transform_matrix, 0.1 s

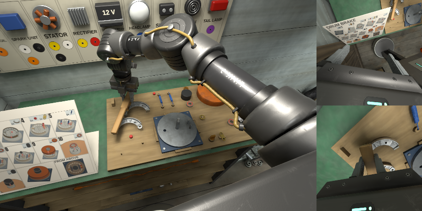R 631 -40 93, 0 1 -100, -47 -88 0, 29. L 372 342 496, 16 -15 -97, -55 -83 4, 110. Base. Head -18 50. Camera 123 -24 631, 61 -20 -77, -31 -95 0
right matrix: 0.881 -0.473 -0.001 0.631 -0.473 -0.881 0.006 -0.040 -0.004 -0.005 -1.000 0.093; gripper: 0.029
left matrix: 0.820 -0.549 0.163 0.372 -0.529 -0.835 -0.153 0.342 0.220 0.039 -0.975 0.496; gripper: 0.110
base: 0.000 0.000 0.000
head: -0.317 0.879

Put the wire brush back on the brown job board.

right matrix: 0.716 -0.698 -0.003 0.640 -0.698 -0.716 -0.002 -0.058 -0.001 0.004 -1.000 0.094; gripper: 0.000
left matrix: 0.820 -0.549 0.163 0.372 -0.528 -0.835 -0.153 0.342 0.220 0.039 -0.975 0.496
